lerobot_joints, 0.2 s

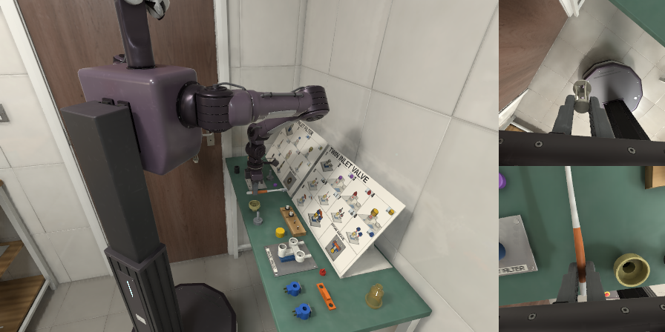R joints 89 42 -125 109 -56 -12 -152, 383 -189 48, 0 0 -100, -80 -59 0, 9. L joints 100 40 -112 120 -73 -2 148, 386 142 175, 0 0 -100, -34 -94 0, 19. Torso joints 860. Base. Camera -456 -600 701, 77 41 -49, 46 -89 0
{"right_j1.pos": 88.5, "right_j2.pos": 41.8, "right_j3.pos": -125.5, "right_j4.pos": 109.3, "right_j5.pos": -55.5, "right_j6.pos": -12.5, "right_j7.pos": -152.4, "right_grip.pos": 8, "left_j1.pos": 99.6, "left_j2.pos": 40.3, "left_j3.pos": -111.6, "left_j4.pos": 120.0, "left_j5.pos": -73.2, "left_j6.pos": -1.6, "left_j7.pos": 148.0, "left_grip.pos": 17, "t1.pos": 860.4, "forward.pos": 0.0, "left.pos": 0.0, "turn_left.pos": 0.0}

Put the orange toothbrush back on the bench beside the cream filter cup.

{"right_j1.pos": 86.4, "right_j2.pos": 40.5, "right_j3.pos": -126.8, "right_j4.pos": 107.2, "right_j5.pos": -52.8, "right_j6.pos": -13.8, "right_j7.pos": -154.5, "right_grip.pos": 0, "left_j1.pos": 99.8, "left_j2.pos": 40.4, "left_j3.pos": -111.5, "left_j4.pos": 120.1, "left_j5.pos": -73.4, "left_j6.pos": -1.4, "left_j7.pos": 148.1, "left_grip.pos": 0, "t1.pos": 858.7, "forward.pos": 0.0, "left.pos": 0.0, "turn_left.pos": 0.0}
